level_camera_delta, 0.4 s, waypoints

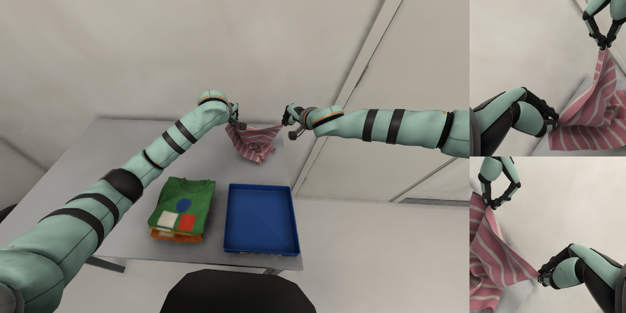R 181 411 501, -10 92 38, -24 -39 89, 0, tips 13 36 104, 20 42 106, 4 35 104. L -8 409 506, 6 97 24, -25 25 -93, 0, tips 13 -33 104, 21 -41 105, 4 -40 105. Base. Camera 594, -1 77 64, 100 1 0

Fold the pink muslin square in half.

R485446468489511497500t501514494i497489495m501498499 L482447469495492502500t501486495i496509496m500504498 B500500500
